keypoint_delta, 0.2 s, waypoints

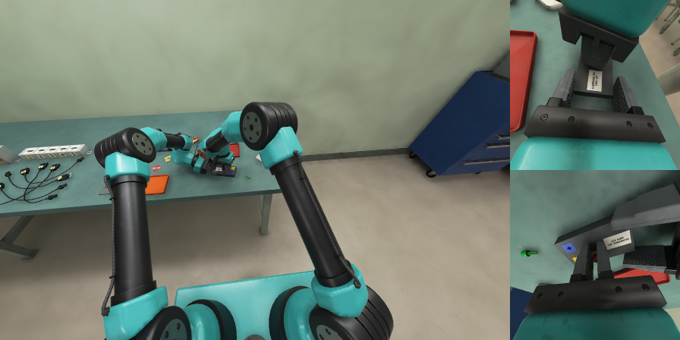R -154 662 600, 1 100 3, -94 0 33, 11. L -206 672 602, 92 37 -11, -12 -1 -99, 59. Camera 698, 0 75 66, 100 0 0

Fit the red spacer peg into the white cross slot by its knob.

R500505500491500503509500497 L501499501500502513497502484
